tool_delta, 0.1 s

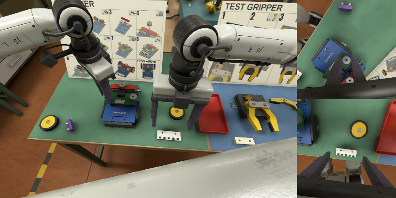R 72 393 175, -2 99 -17, 100 1 -9, 98. L -147 391 283, 0 100 0, -68 0 74, 23. Base. Head -11 56. Camera 471, 0 83 56, 100 0 0

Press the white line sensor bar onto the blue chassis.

R500500500 L500500500500500495510 B500500500
